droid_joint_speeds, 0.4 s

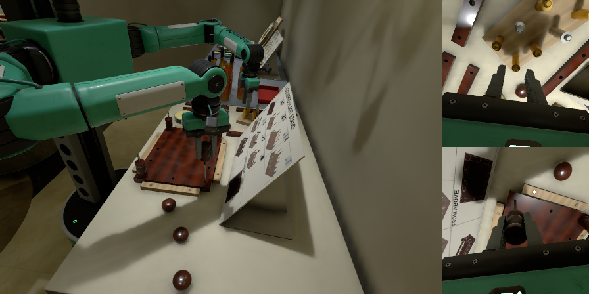R joints 96 34 -90 90 -86 93 -76, 639 -164 139, 0 0 -100, -74 -67 0, 27. L joints 98 50 -99 95 95 -86 82, 623 302 97, 0 -1 -100, 62 -79 1, 32. Torso joints 533. Base. Camera 844 -609 514, -28 76 -58, 93 37 5

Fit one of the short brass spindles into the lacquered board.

[-0.01, -0.01, 0.00, 0.01, -0.01, -0.01, 0.02, 1.00, 0.00, 0.00, 0.00, 0.00, 0.00, 0.00, 0.00, 0.71, 0.001, 0.000, 0.000, 0.000]
